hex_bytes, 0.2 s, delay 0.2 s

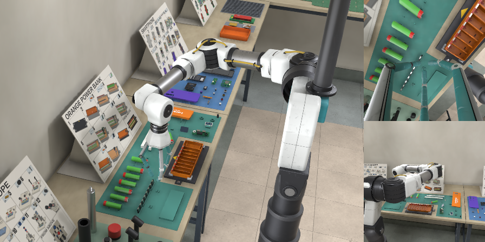R -22 1174 1425, 0 100 0, 97 0 -25, 23, tips 0 -18 200, 16 9 200, -16 9 199. Base. Camera 1227, 3 55 84, 100 -6 0

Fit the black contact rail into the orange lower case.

7377D5858800800800DD7800800800800800800800800800800800800
